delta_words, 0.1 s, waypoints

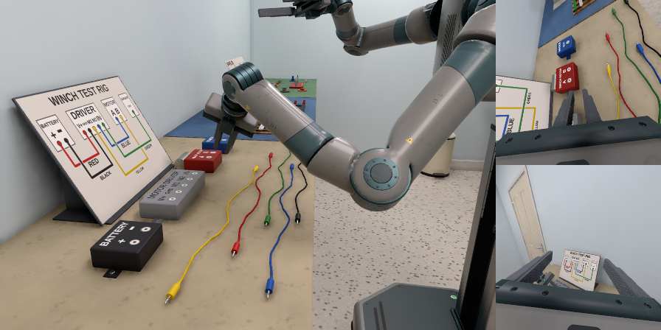R 78 -78 1257, -87 7 -50, -46 25 85, 128. L -68 285 1001, -22 72 66, 91 39 -12, 21. Camera 1187, 0 32 95, 100 0 0

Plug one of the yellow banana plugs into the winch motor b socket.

R near 1 tipaway 0 L right 60 down 5 away 20 tipnear 4 cw 4 tipright 18
